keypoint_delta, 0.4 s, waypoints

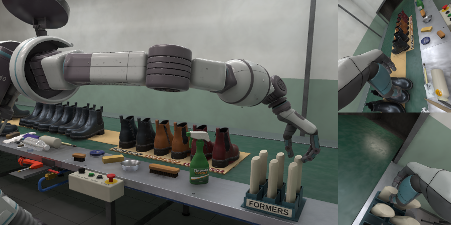R 463 316 1035, -1 99 11, 85 7 -52, 27, tips 21 34 153, 29 82 154, 6 82 155. L -691 191 1841, 2 96 26, -100 1 3, 60, tips 21 -17 153, 30 -98 155, 6 -98 154. Base. Camera 1253, 0 16 99, 100 -1 0

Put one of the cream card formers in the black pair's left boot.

R502522500518502491489499509t500504498i500495499m500496499 L500500500505500499496500500t500500500i500500500m500500500 B500500500
